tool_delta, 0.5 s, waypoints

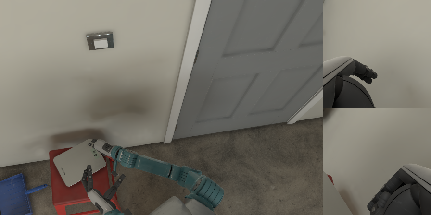R -206 1753 539, -42 87 26, -74 -50 46, 0, tips 21 44 80, 18 48 125, 6 44 75. L -108 1272 300, 20 24 95, 97 7 -22, 96, tips 15 12 123, 21 -106 124, 4 -106 125. Camera 2320, 6 92 40, 100 -6 0

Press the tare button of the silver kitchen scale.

R494503527t500500500i500501500m500500500 L498499501500500500500
